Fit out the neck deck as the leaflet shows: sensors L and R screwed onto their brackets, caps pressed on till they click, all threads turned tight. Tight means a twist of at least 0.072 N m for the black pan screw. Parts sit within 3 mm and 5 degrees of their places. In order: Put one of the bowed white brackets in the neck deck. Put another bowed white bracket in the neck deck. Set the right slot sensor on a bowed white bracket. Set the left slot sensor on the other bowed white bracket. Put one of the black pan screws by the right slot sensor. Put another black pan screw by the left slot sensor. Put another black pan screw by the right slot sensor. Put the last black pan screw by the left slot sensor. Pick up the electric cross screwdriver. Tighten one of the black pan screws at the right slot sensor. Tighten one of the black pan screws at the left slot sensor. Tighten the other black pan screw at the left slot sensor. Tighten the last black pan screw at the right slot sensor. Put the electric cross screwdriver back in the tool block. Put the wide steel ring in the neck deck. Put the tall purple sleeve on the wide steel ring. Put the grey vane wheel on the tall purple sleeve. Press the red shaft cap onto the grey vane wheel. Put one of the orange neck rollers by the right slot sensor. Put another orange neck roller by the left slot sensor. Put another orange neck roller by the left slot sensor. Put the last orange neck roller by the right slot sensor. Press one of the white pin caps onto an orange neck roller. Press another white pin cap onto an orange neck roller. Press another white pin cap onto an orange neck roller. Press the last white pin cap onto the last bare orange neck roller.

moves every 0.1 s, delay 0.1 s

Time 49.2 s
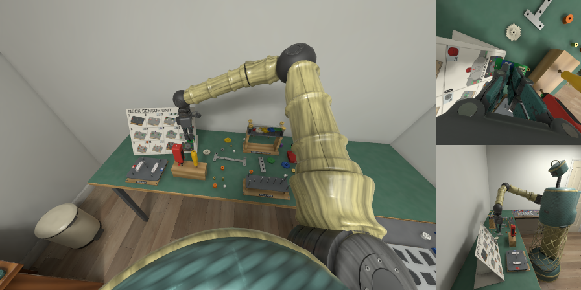C544 R451635414500600500513500401009e559532382 E476544

R456507465500507500500e461498501
R455507467500507500500e459499500
R454508469500507500500e457500499
R454508471500507501500e456502498
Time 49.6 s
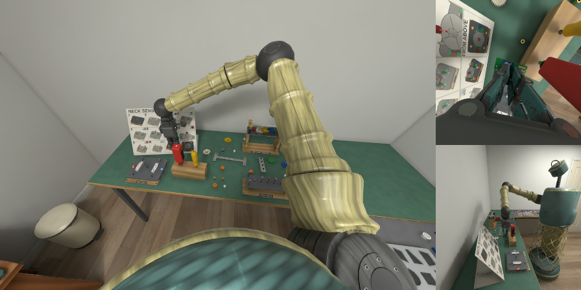C544 R432638399501600500503500400009e542530383 E476544

R454507473500506501500e456503496
R455508476500506501500e457504495
R460510480500505500500e461507495
R467514484500505500500e467510496
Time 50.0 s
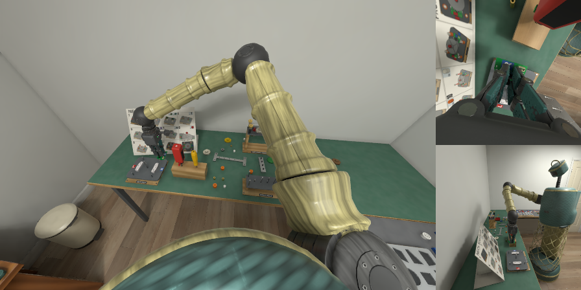C544 R413642388500600500493500400009e523531381 E476544

R476522489
R483527492500502501500
R490528495
R496523498e492515502
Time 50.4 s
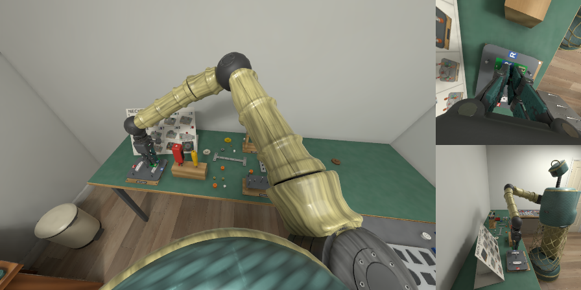C544 R403652383500600500489500401009e510537379 E476544

R499516499
R501509500501501500500
R501505500
R500503500500500500500
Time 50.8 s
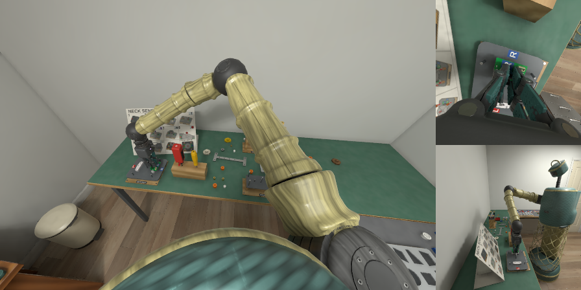C544 R403658383500600500488500401009e507541380 E476544

hold
hold
hold
hold
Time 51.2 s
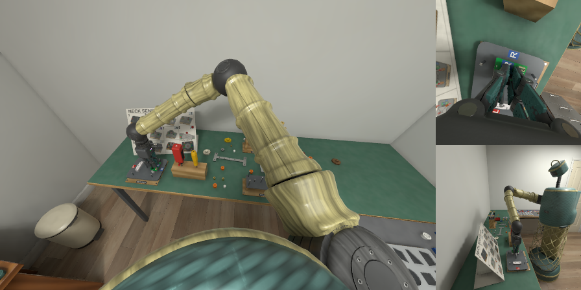C544 R403659383500600500488500401009e507542380 E476544

hold
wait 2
R500501499
R500502500
R500503500
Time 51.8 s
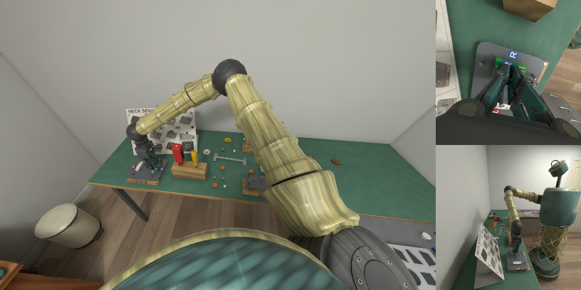C544 R403659383500600500488500401009e507542380 E476544

R500504500
R500504499
R500503499
R500502500
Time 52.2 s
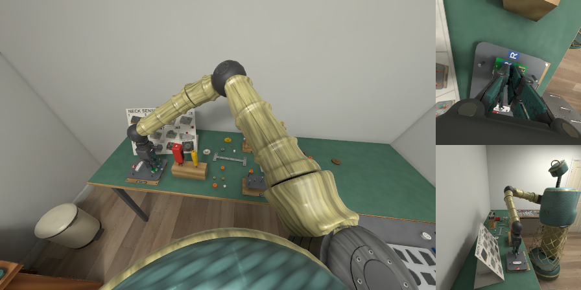C544 R403661383500600500488500401009e507542380 E476544

R500503500
hold
hold
R500500500
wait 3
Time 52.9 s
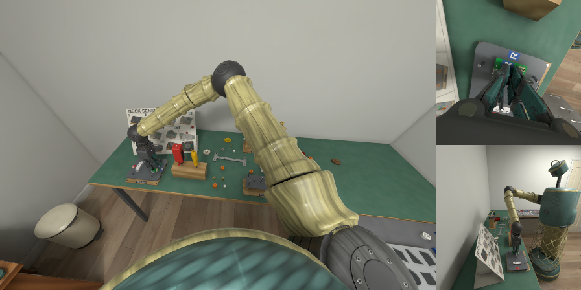C544 R403661383500600500488500401009e506543380 E476544

R500500500500500500521
hold
hold
hold
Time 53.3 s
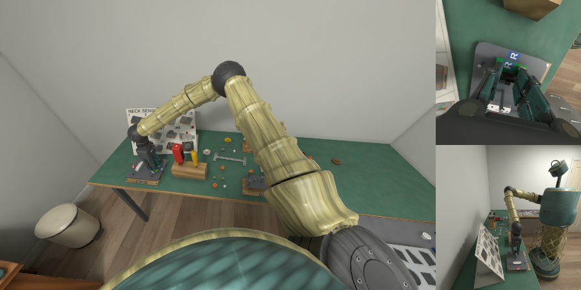C544 R403661383500600500488500401030e506543380 E476544

R500497499
R500490499
R501479499500501500500
R503466498500502500500e511479497
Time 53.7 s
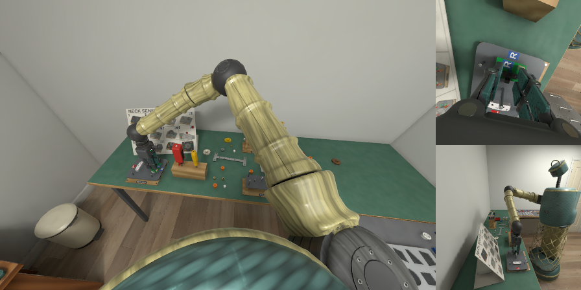C544 R403659383500600500488500401030e507542380 E476544

R509456496500504500500e518473497
R518453491500508500500e525467496
R526453488500512500500e529463494
R530455487500514499500e533462492
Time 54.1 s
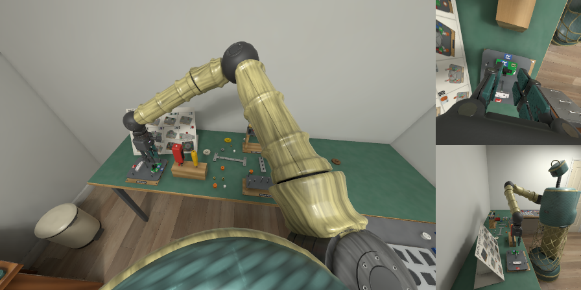C544 R409640380499600500479500402030e514530378 E476544

R533457486500515499500e534464491
R533458486499516499500e536465489
R534460486499516500500e537467488
R536465486499517500500e538470487
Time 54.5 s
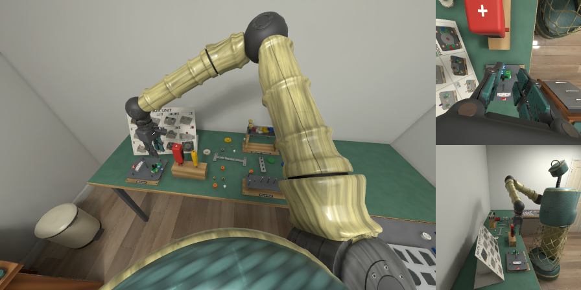C544 R423622375500600501458500409030e529514374 E476544

R539473486499517499500e537474487
R541486487499518499500e536479488
R542496487500519499500e534484489
R543502488500519499500e533487490
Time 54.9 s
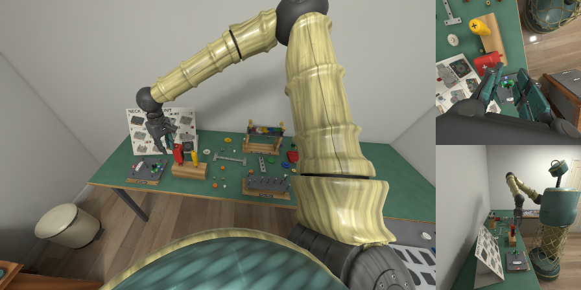C544 R439613369499600500436500423030e545502369 E476544

R543503488499519499500e533489490
R543505489499519499500e533490489
R543506491500519499500e533492489
R543506492500518499500
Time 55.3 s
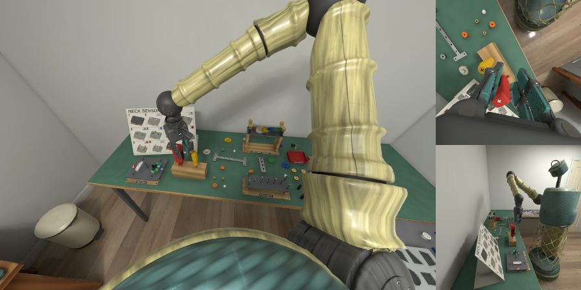C544 R458615364500600500417500444030e560497364 E476544

R543507493500518499500
R543508493500519499500e535496488
R543508494500519499500
R544508496500518500500
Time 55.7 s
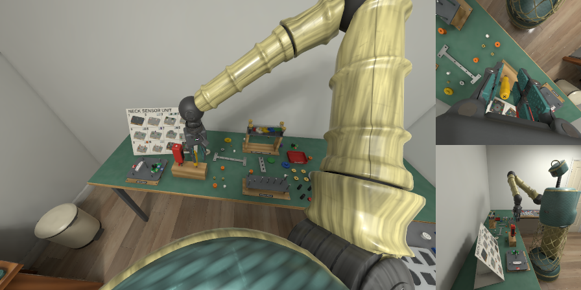C544 R477618362500600500405500469030e575494359 E476544

R544507498500518500500e538501485
R544507498499519499500e538504486
R544508500499519499500e537504485
R543508502500518499500e537505483
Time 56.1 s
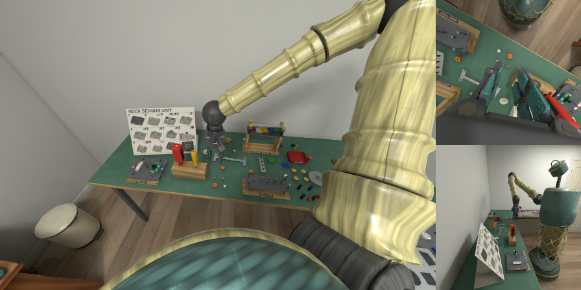C544 R496621361499600500400499496030e592495353 E476544

R543508503501518499500e538507482
R544508504500518499500e539509481
R544508506500519499500e538510480
R543508507500519499500e537512478
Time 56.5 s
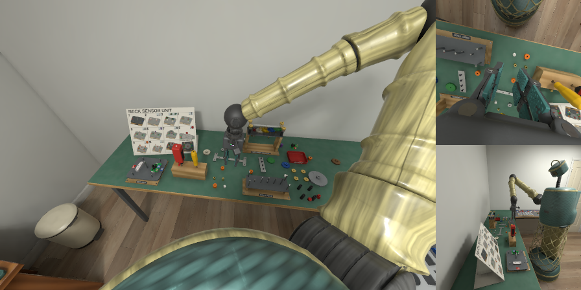C544 R514625363499600500403499523030e610499345 E476544

R543507508500518498500e536513477
R543507511500518498500e534513477
R542508513500519499500e532511477
R542508513501519499500e528510477
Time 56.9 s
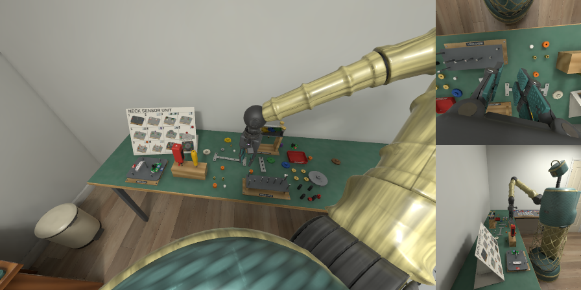C544 R533628367499600499413500549030e627505335 E476544

R540507513501517498500e523508479
R533506513500515498500e511498484
R527505512500513499500e487472489
R526504513500512499500e469454492
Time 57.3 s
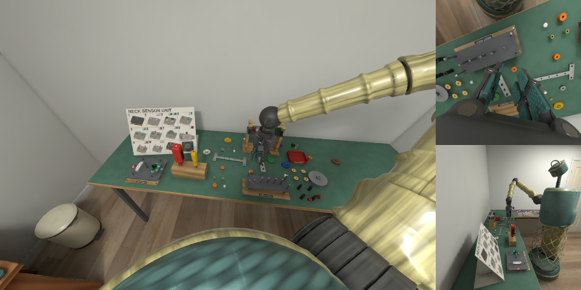C544 R548632372499600499428500569030e637509326 E476544

R531504515501514498500e466455493
R536506518501517499500e475469494
R540507520500519500500e477475498
R541508522500519499500e469475505
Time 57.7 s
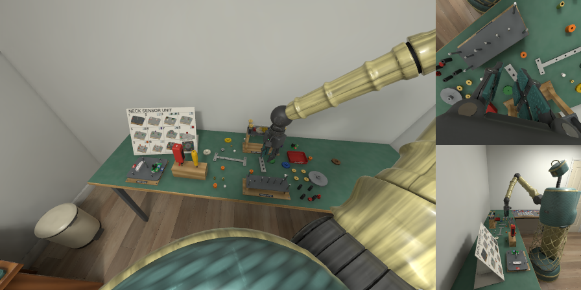C544 R563635379499600500445500584030e626492323 E476544

R538507523500518499500e463476511
R535506523501518499500e462481514
R534506524501519499500e475492514
R535507525501519499500e494505512
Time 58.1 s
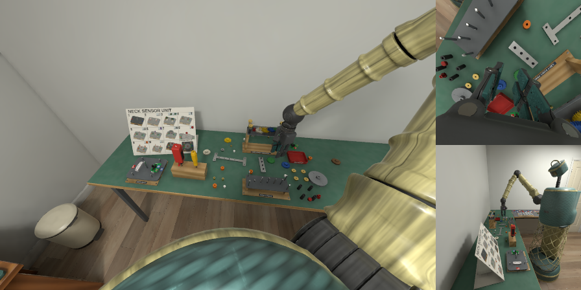C544 R579638389500600500470500595030e613483326 E476544

R536509527500518499500e505511510
R536509527500518500500e507514510
R533508527500518499500e507515511
R531507527501519499500e507516512
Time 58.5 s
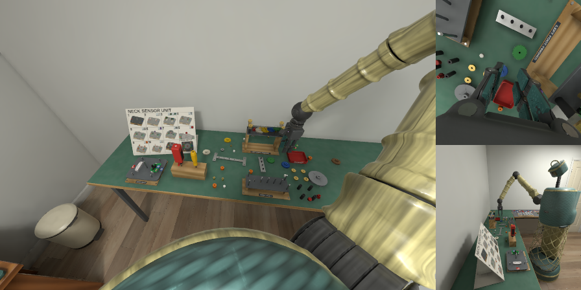C544 R593642401499600499497501600030e612488330 E476544

R530506529501519499500e505516513
R531507529501518499500e505518514
R531508531501518499500e505519515
R531509532500519500500
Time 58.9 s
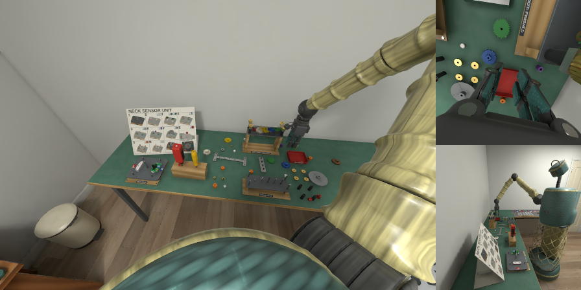C544 R608645414500600500525500597030e617495336 E476544

R529509532500519500500
R527508531501518499500
R525507530501517499500e501521516
R522506528501515499500e503522515
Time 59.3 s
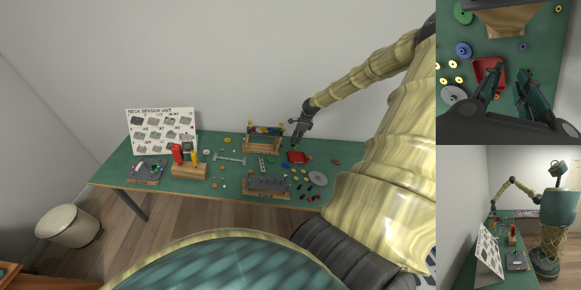C544 R619649427499600499551501586030e616504343 E476544

R519510523501513499500e502523515
R515515519501511499500
R510523514501508499500
R505526509501505500500
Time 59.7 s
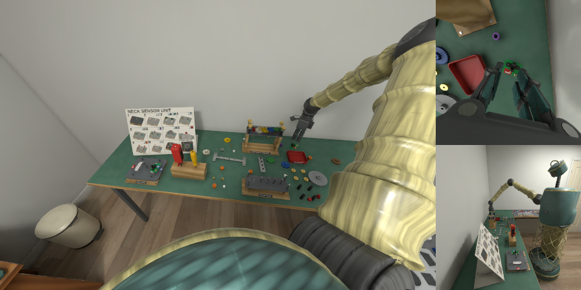C544 R627655437500600499566501575030e616513350 E476544

R502523503
R500515499
R499507499501500499500
R497502499
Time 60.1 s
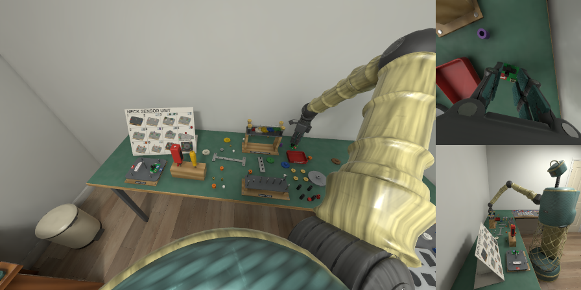C544 R627664438499600500568501573030e614520354 E476544

Re506508500
hold
hold
hold
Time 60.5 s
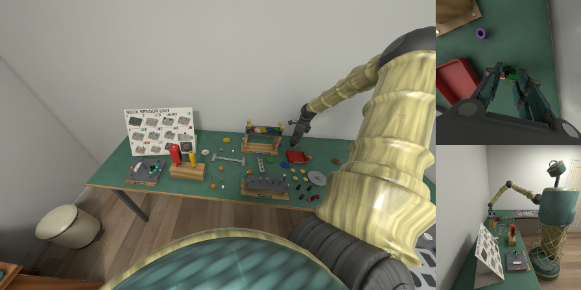C544 R625665438500600500568500573030e612520353 E476544

hold
hold
R498500499
R497500499
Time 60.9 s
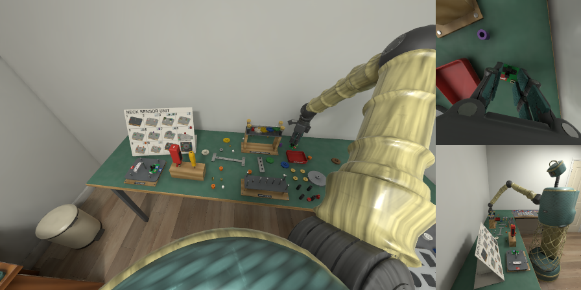C544 R625664438500600500568500573030e612519353 E476544

hold
hold
hold
hold
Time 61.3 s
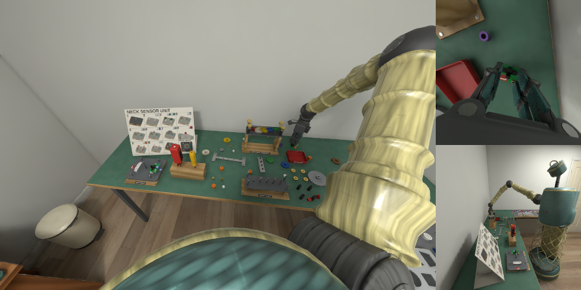C544 R626664438500600500568500573030e613519354 E476544

hold
hold
hold
R501501499
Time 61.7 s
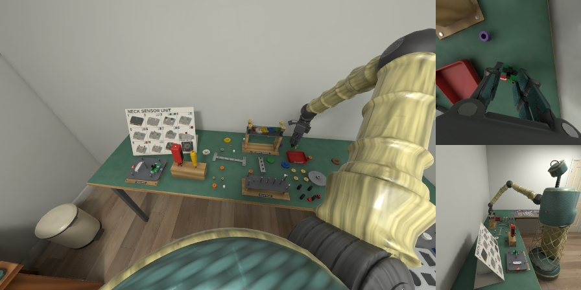C544 R627664439500600500568500573030e616521354 E476544

R502502500
hold
R502501500
R501500500
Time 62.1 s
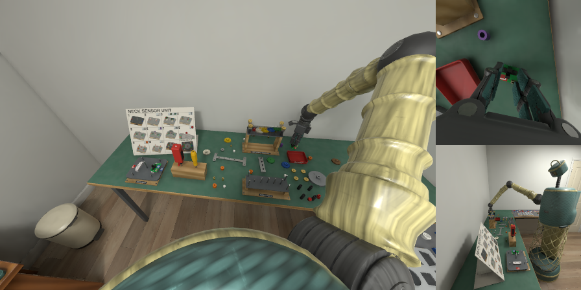C544 R629665439500600500568500573030e617522355 E476544

hold
hold
R499503499
R498510499
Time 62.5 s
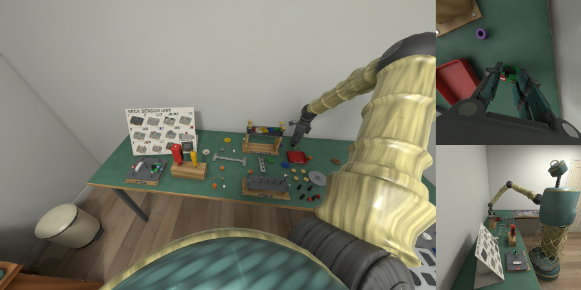C544 R628665439500600500568500573030e617522355 E476544

R498513499
R498511499
R499506499
hold
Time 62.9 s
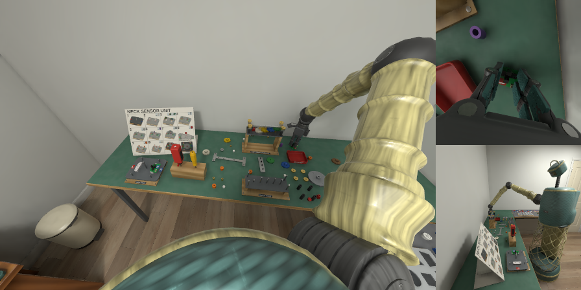C544 R627671439500600500568500573030e615525356 E476544

R498500499
hold
R498500499500500500470
hold
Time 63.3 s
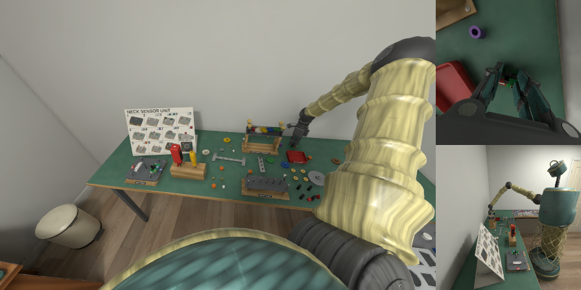C544 R627671439500600500568500573030e614524356 E476544

hold
hold
hold
hold
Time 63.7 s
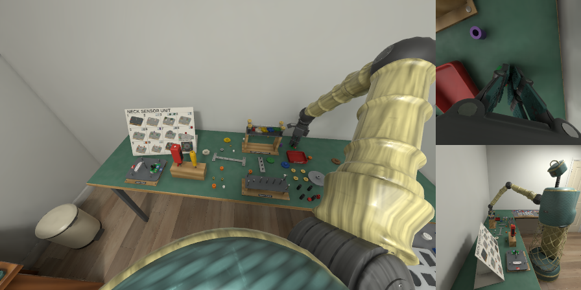C544 R627671439500600500568500573009e614525356 E476544

hold
hold
R499499499
R498499499
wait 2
R499497499
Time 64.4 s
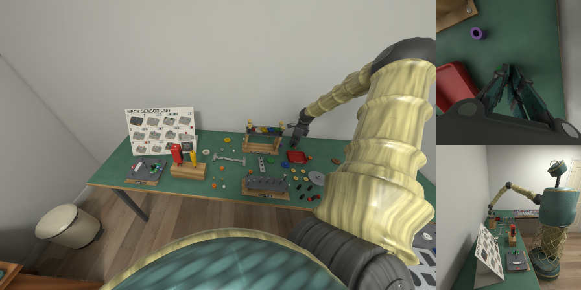C544 R627671439500600500568500573009e615525356 E476544

R499484499e506498495
R499470499e505488490
R497456499500499500500e503480487
R492448498499497500500e500475485
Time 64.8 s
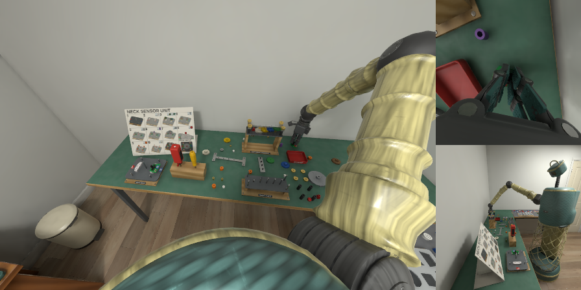C544 R627665438500600500568500573009e614520353 E476544

R483446496499494500500e498473484
R474448494499491500500e497475484
R467451493500488499500e497478485
R463453492500486499500
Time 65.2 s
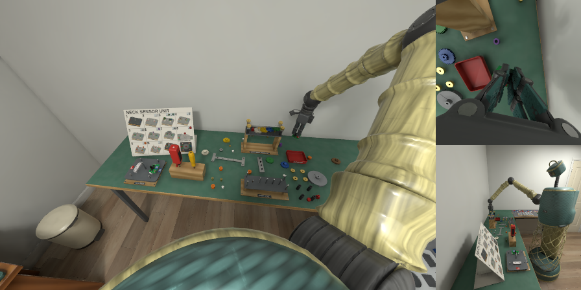C544 R620644436499600500562500578009e609505344 E476544

R462455493499485500500
R462457493499485501500e502488487
R462463493499484501500e504492488
R461470493499483500500e503494491
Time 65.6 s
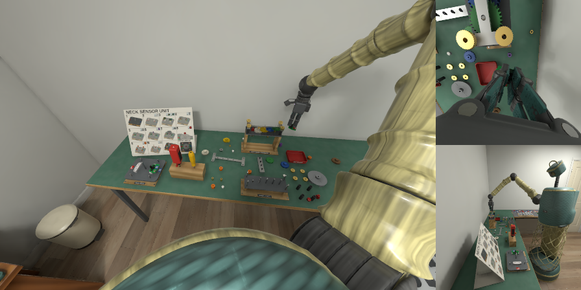C544 R605624433500600500544500590009e605491336 E476544

R461484493499483500500
R461495494500482501500
R463503494500482502500e499501502
R463504493499482501500e498500502
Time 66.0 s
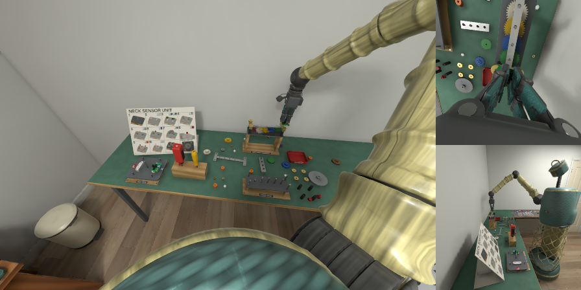C544 R592614432501600500519500598009e608487336 E476544

R459501491499481501500
R454498490500481501500
R453497489500482500500e492498504
R453497489500482500500e493500505
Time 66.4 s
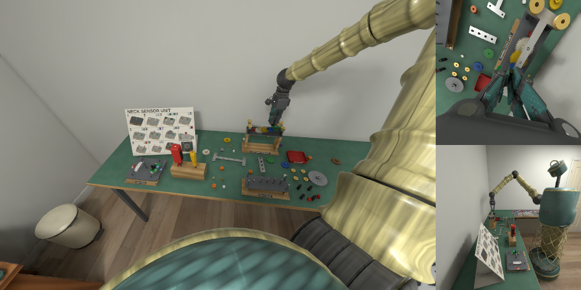C544 R573616427500600499492501600009e602486335 E476544

R455498490500482500500e494502506
R457500491500482501500
R460502492500481501500
R461504493500481501500e490502509
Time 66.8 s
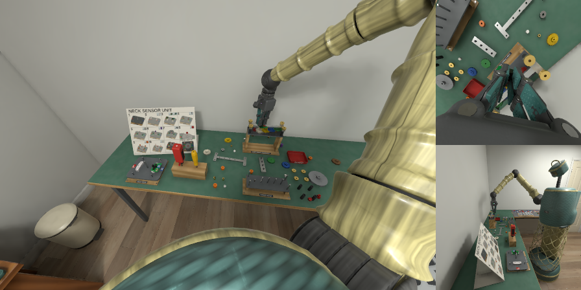C544 R555614424501600500465500594009e600485339 E476544

R458503491500482501500e489503510
R455502490500482501500e487502511
R455502490500482500500e485503512
R457505490500481500500
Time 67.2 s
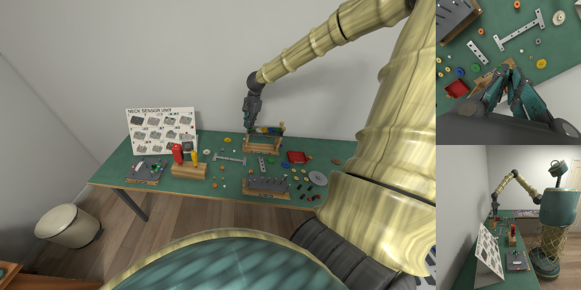C544 R537616420500600500441500581009e593485343 E476544

R458506491500481501500
R457506492500482501500e482505514
R457507491500482501500e481507515
R457507491500482501500e480507515
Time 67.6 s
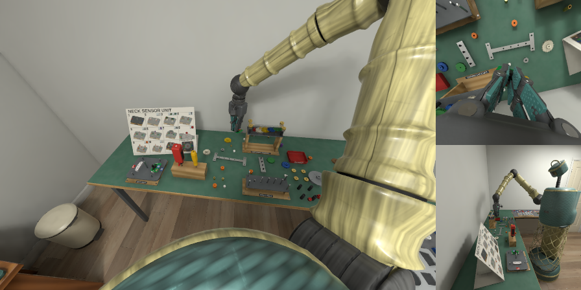C544 R519618416501600500421501561009e584487349 E476544

R457507491500481501500e478507514
R457508491500481500500e477508515
R457508491500482500500
R457508491500482501500
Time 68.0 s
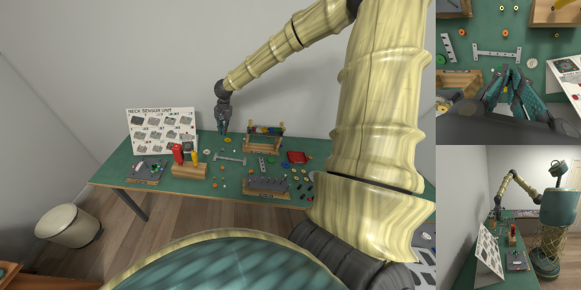C544 R500622412501600500407501537009e574489355 E476544

R457508491500482501500e476510514
R457508491500482501500e475511514
R457508491500481501500e474511513
R457508491500481501500e473511512
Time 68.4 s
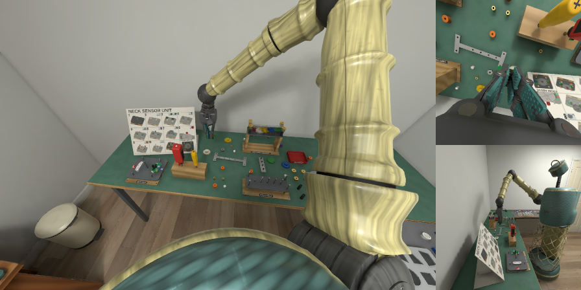C544 R482626408501600500401501511009e563493361 E476544

R457508491500482500500e472512511
R457508490500482500500e471512511
R457508490500482501500e471513510
R457507491500482501500e471513510
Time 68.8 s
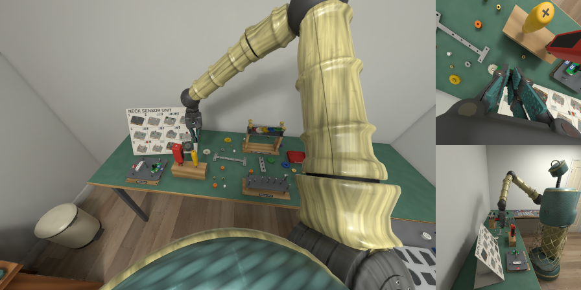C544 R464629404501600500401501483009e550498366 E476544

R457508491500481501500e471515509
R457508492500481501500e470515508
R458509491500482500500e470516508
R458508491500482500500e470516507
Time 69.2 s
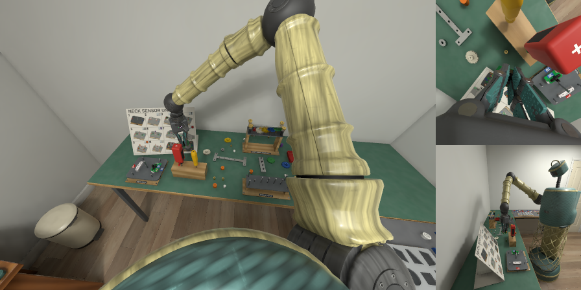C544 R445632400500600500410500457009e537504370 E476544

R457508491500482501500e469517506
R457508491500481501500e469517504
R457508490500481501500e469518503
R457508490500482501500e469519503
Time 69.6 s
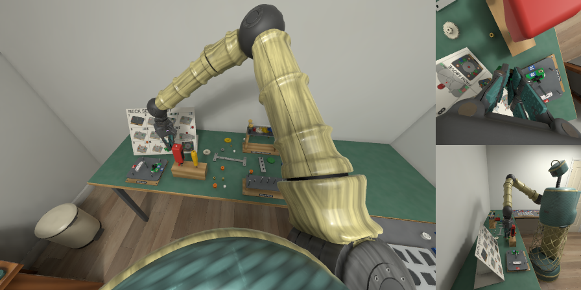C544 R427636396501600500425500434009e523512372 E476544

R457508491501482501500e469519502
R458508491501482500500e468520501
R457509491500482500500
R457508491500482501500
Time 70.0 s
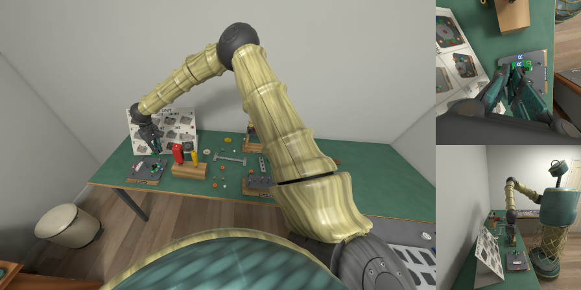C544 R409640392501600500446501416009e509520373 E476544

R458508491500482501500
R460507491500482501500e470523497
R465509492500484500500e474523497
R469512494501487501500e476521496
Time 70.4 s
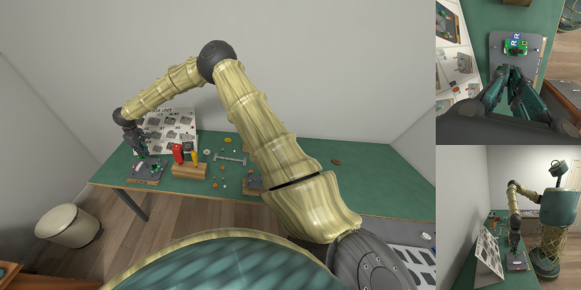C544 R391643389501600500470500404009e495530372 E476544

R476517495501490501500
R481522495500492501500
R489525497500495500500
R495524499
